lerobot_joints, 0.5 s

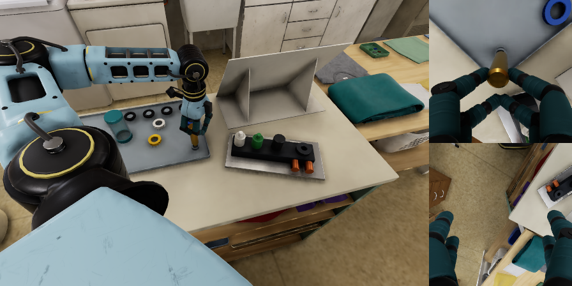R joints 138 7 -139 35 -32 110 107, 541 -178 488, 0 0 -100, 0 100 0, 112, tips 19 -66 131, 19 66 131, -19 66 131, -19 -66 131. L joints 83 93 -94 120 -95 80 45, 366 403 115, 0 0 -100, 95 31 0, 18, tips 19 14 130, 19 -19 132, -19 -5 127, -19 5 127. Torso joints 784. Base. Head 46 52. Camera 106 57 597, 42 44 -79, 72 -69 0
{"right_j1.pos": 138.1, "right_j2.pos": 6.5, "right_j3.pos": -139.0, "right_j4.pos": 35.1, "right_j5.pos": -32.4, "right_j6.pos": 110.2, "right_j7.pos": 107.5, "right_grip.pos": 100, "right_thumb_x.pos": 18.6, "right_thumb_y.pos": -65.8, "right_thumb_z.pos": 131.2, "right_index_x.pos": 18.6, "right_index_y.pos": 65.7, "right_index_z.pos": 131.2, "right_middle_x.pos": -18.6, "right_middle_y.pos": 65.7, "right_middle_z.pos": 131.2, "right_ring_x.pos": -18.6, "right_ring_y.pos": -65.7, "right_ring_z.pos": 131.2, "left_j1.pos": 83.2, "left_j2.pos": 93.2, "left_j3.pos": -93.9, "left_j4.pos": 119.7, "left_j5.pos": -95.2, "left_j6.pos": 80.3, "left_j7.pos": 44.7, "left_grip.pos": 16, "left_thumb_x.pos": 18.7, "left_thumb_y.pos": 14.4, "left_thumb_z.pos": 130.4, "left_index_x.pos": 18.6, "left_index_y.pos": -19.4, "left_index_z.pos": 131.7, "left_middle_x.pos": -18.6, "left_middle_y.pos": -4.7, "left_middle_z.pos": 127.1, "left_ring_x.pos": -18.6, "left_ring_y.pos": 4.9, "left_ring_z.pos": 127.0, "t1.pos": 784.3, "forward.pos": 0.0, "left.pos": 0.0, "turn_left.pos": 0.0, "pan.pos": 46.2, "tilt.pos": 52.0}

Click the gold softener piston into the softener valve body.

{"right_j1.pos": 137.8, "right_j2.pos": 6.7, "right_j3.pos": -138.2, "right_j4.pos": 35.1, "right_j5.pos": -33.1, "right_j6.pos": 110.3, "right_j7.pos": 107.7, "right_grip.pos": 100, "right_thumb_x.pos": 18.6, "right_thumb_y.pos": -65.8, "right_thumb_z.pos": 131.2, "right_index_x.pos": 18.6, "right_index_y.pos": 65.7, "right_index_z.pos": 131.2, "right_middle_x.pos": -18.6, "right_middle_y.pos": 65.7, "right_middle_z.pos": 131.2, "right_ring_x.pos": -18.6, "right_ring_y.pos": -65.7, "right_ring_z.pos": 131.2, "left_j1.pos": 94.3, "left_j2.pos": 75.2, "left_j3.pos": -93.1, "left_j4.pos": 120.8, "left_j5.pos": -88.7, "left_j6.pos": 90.2, "left_j7.pos": 63.3, "left_grip.pos": 3, "left_thumb_x.pos": 18.7, "left_thumb_y.pos": -14.0, "left_thumb_z.pos": 114.3, "left_index_x.pos": 18.6, "left_index_y.pos": 24.6, "left_index_z.pos": 102.7, "left_middle_x.pos": -18.6, "left_middle_y.pos": 24.0, "left_middle_z.pos": 105.5, "left_ring_x.pos": -18.6, "left_ring_y.pos": -22.7, "left_ring_z.pos": 106.6, "t1.pos": 784.4, "forward.pos": 0.1, "left.pos": -0.1, "turn_left.pos": 0.0, "pan.pos": 46.1, "tilt.pos": 52.0}
